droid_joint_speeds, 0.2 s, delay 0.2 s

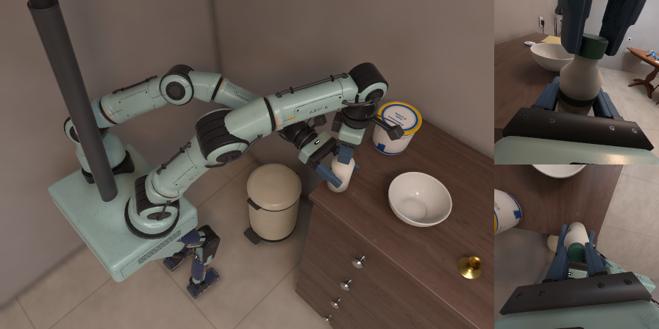R joints 30 11 9 59 -17 94 -140, 326 -465 1098, 0 0 -100, -92 -38 0, 33. L joints -48 68 3 55 82 32 65, 326 -479 1014, -1 -98 -18, -100 1 0, 59. Torso joints 286. Camera -216 -719 1855, 38 43 -82, 72 -69 -4

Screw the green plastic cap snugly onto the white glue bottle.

[0.00, 0.01, 0.00, 0.01, 0.00, -0.02, 0.00, 0.75, 0.00, 0.00, 0.00, -0.01, 0.00, 0.00, 0.01, 0.48, 0.000]
